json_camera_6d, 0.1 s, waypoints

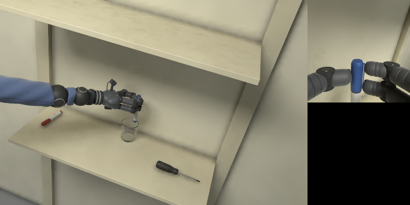R -63 -8 1321, 88 6 47, 39 47 -79, 15, tips 0 -21 158, 15 17 159, -15 16 160. Camera 940, 17 -83 -53
{"arm": {"position": [-0.063, -0.008, 1.321], "rotation": [0.272, -0.879, -0.392, 0.388, 0.473, -0.791], "gripper": 0.015, "thumb": [0.000, -0.021, 0.158], "index": [0.015, 0.017, 0.159], "middle": [-0.015, 0.016, 0.160]}}

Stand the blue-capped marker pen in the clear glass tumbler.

{"arm": {"position": [-0.073, -0.015, 1.328], "rotation": [0.250, -0.833, -0.493, 0.359, 0.553, -0.752], "gripper": 0.001, "thumb": [0.000, -0.016, 0.156], "index": [0.015, 0.013, 0.157], "middle": [-0.015, 0.013, 0.158]}}
